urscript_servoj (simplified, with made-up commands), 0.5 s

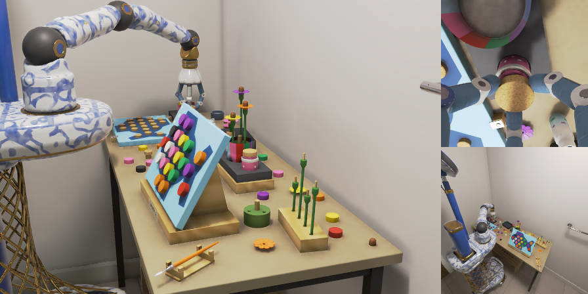R joints -50 74 -31 46 33 67 73, 554 396 84, -1 0 -100, 68 -73 -1, 33, tips 0 -24 146, 22 12 146, -21 12 146. Torso joints 571. Base. Camera 106 -1493 535, 27 91 -30, 96 -29 -1
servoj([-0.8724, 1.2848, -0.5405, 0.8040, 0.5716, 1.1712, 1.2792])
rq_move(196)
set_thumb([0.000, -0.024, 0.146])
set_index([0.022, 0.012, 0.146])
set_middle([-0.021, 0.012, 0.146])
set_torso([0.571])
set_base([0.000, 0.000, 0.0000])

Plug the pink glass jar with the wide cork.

servoj([-0.8676, 1.3084, -0.5402, 0.7771, 0.5673, 1.1809, 1.2894])
rq_move(223)
set_thumb([0.000, -0.012, 0.141])
set_index([0.004, 0.003, 0.138])
set_middle([-0.003, 0.002, 0.138])
